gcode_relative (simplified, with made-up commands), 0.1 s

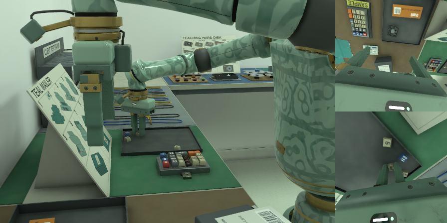R 560 -263 18, 1 0 -100, 86 -50 1, 18. L 575 385 257, 0 0 -100, 0 -100 0, 110. Base. Camera 495 866 408, -3 -96 -27, -100 3 0

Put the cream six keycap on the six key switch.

T1 G91 G1 X-0.2 Y0.8 Z2.4 A0.0 B0.0 C0.0 S11.6
